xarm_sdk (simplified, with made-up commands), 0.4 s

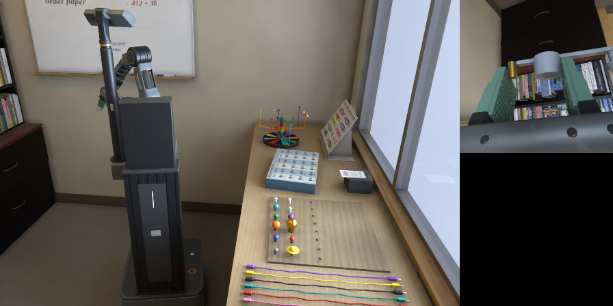R 413 323 281, 21 49 -85, -93 38 -1, 51. Base. Camera -1758 -214 896, 91 -9 -40, -9 -100 1
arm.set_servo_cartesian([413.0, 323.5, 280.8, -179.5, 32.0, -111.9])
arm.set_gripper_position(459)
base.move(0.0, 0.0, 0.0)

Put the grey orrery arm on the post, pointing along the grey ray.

arm.set_servo_cartesian([412.9, 322.4, 281.6, -179.5, 32.0, -111.9])
arm.set_gripper_position(369)
base.move(38.2, -3.2, -9.9)
